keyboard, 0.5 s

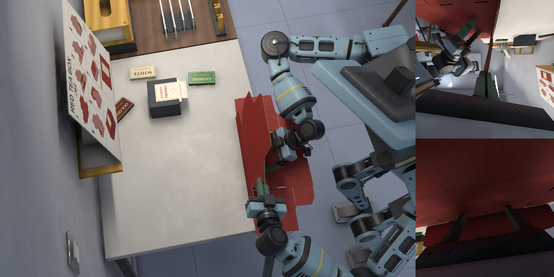R 111 1649 885, -75 65 -13, 18 0 -98, 89. L 97 1506 726, -8 19 98, -96 -26 -3, 2. Base. Camera 2468, -4 86 51, 100 5 0

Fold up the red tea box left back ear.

L> d54 f23 w14 k12 e14 j24 x2
